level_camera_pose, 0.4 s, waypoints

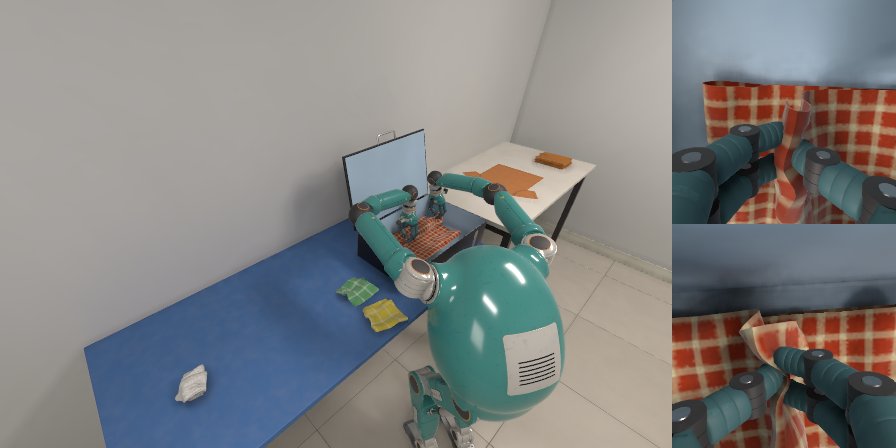R 528 927 1440, 24 97 6, 63 -10 -77, 0, tips 0 -8 145, 12 2 146, -12 2 145. L 326 908 1215, 7 100 -7, -64 10 76, 0, tips 0 10 145, 12 -5 147, -12 -6 148. Base. Camera 1011, -1 56 83, 100 1 0
R632732610524597506563490423000t500500500i500500500m500500500 L581727554507600493436510576000t500500500i500500500m500500500 B500500500

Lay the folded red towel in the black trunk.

R632732609524597506563489423000t500532478i500476484m500476486 L582728553508599491436512576000t500466478i500526484m500529483
